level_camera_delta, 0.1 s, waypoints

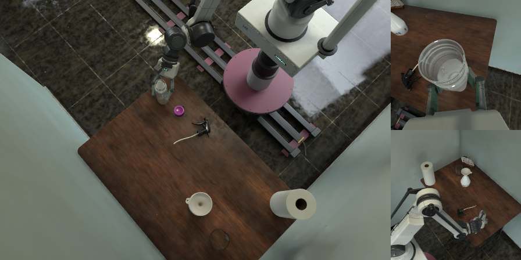R -137 1148 449, -28 72 -63, -93 -5 35, 48. Camera 1287, 1 97 25, 100 -1 0

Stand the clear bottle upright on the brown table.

R497510527496500497495
